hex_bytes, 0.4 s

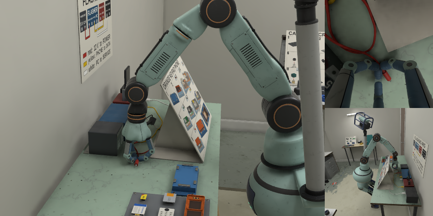R -73 672 1252, -1 100 2, 44 2 -90, 1, tips 0 -7 133, 11 6 133, -6 2 133. Base. Camera 1472, 1 36 93, 100 -2 0

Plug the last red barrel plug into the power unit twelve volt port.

800800800800800800FFF80089578974679975789B7AA747800800800
